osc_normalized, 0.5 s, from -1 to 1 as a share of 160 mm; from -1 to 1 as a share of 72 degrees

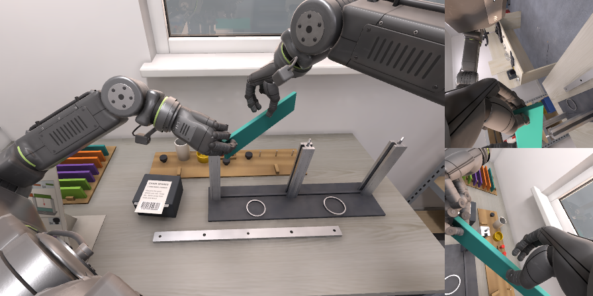R 512 188 358, 12 -8 -99, 29 96 -4, 22, tips 13 22 104, 20 57 105, 6 56 105, -8 34 56, -18 33 50. L 414 217 320, 77 -38 -51, 44 90 0, 2, tips 14 -31 104, 20 -47 106, 5 -46 105, -9 -36 47, -18 -35 43. Base. Head 32 41. Camera 125 48 604, 63 40 -66, 53 -85 0

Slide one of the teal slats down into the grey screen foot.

[0.006, -0.006, -0.062, -0.003, 0.002, 0.002, 0.44, 0.000, 0.000, 0.000, 0.000, 0.000, 0.000, 0.000, 0.000, 0.000, 0.000, 0.000, 0.000, 0.000, 0.000, 0.000, -0.001, -0.003, 0.001, 0.000, 0.000, 0.000, 1.00, 0.000, 0.000, 0.000, 0.000, 0.000, 0.000, 0.000, 0.000, 0.000, 0.000, 0.000, 0.000, 0.000, 0.000, 0.000, 0.000, 0.000, 0.000, 0.000, 0.000]
